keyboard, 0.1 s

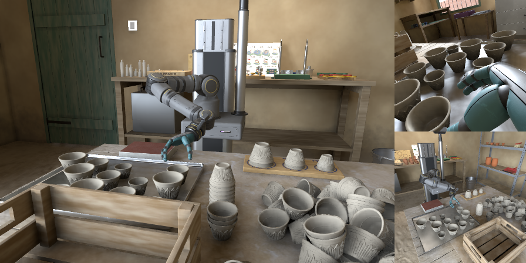R -64 306 850, 3 53 -85, -100 0 -4, 68, tips 13 -1 104, 18 79 105, 3 80 106. Base. Camera 379, 0 25 97, 100 0 0

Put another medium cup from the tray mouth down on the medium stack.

> d1 f9 s9
